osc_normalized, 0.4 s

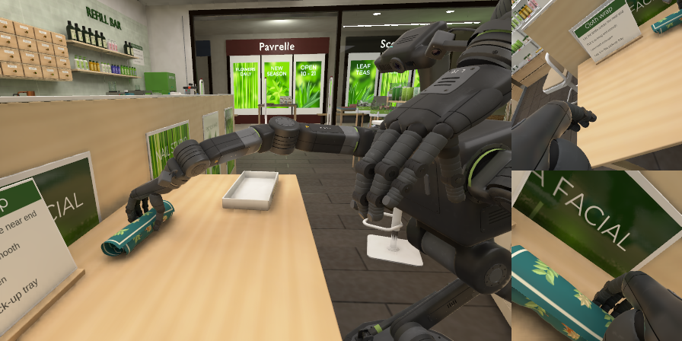R 813 -126 27, 16 -6 -98, 93 -32 18, 43, tips 18 13 125, 21 72 126, 4 71 125, -13 70 122, -27 66 110. L 429 340 238, 0 0 -100, -100 0 0, 96, tips 15 12 123, 21 -106 124, 4 -106 125, -13 -107 122, -28 -104 102. Base. Camera 649 594 350, -18 -95 -26, -98 19 -1

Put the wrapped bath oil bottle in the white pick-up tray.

[0.003, 0.004, 0.144, 0.000, 0.000, 0.000, 0.40, 0.000, 0.000, 0.000, 0.000, 0.000, 0.000, 0.000, 0.000, 0.000, 0.000, 0.000, 0.000, 0.000, 0.000, 0.000, 0.002, 0.000, -0.001, 0.000, 0.000, 0.000, -1.00, 0.000, 0.000, 0.000, 0.000, 0.000, 0.000, 0.000, 0.000, 0.000, 0.000, 0.000, 0.000, 0.000, 0.000, 0.000, 0.000, 0.000, 0.000]
